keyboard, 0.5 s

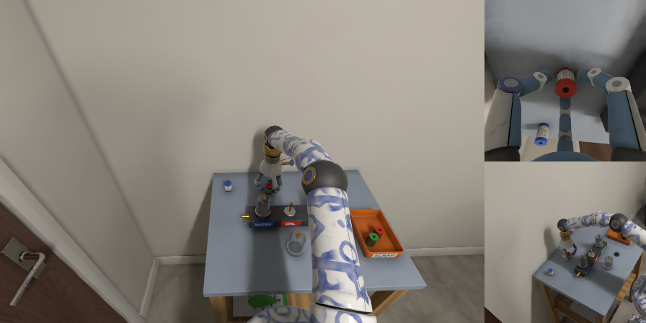R 111 714 664, 0 100 -1, -26 -1 -96, 39, tips 0 -27 147, 24 13 147, -24 14 147. Base. Camera 749, 0 66 76, 100 0 0

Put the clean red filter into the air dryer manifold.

> f1 x10 thumb 0 5 0 index -4 -2 0 middle 5 -2 0
